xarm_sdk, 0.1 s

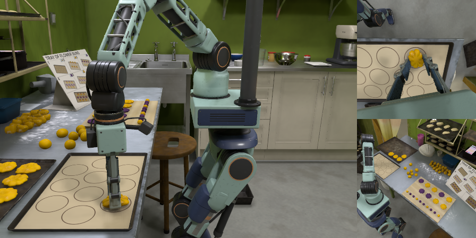R 310 498 30, 0 0 -100, -27 96 0, 41. Base. Camera 168 1157 419, -1 -96 -29, -100 1 1
arm.set_servo_cartesian([309.9, 498.0, 30.0, -180.0, 0.1, -164.5])
arm.set_gripper_position(253)
base.move(0.0, 0.0, 0.0)

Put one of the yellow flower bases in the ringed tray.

arm.set_servo_cartesian([309.8, 498.0, 27.0, -180.0, 0.1, -164.5])
arm.set_gripper_position(252)
base.move(-0.1, 0.1, 0.0)
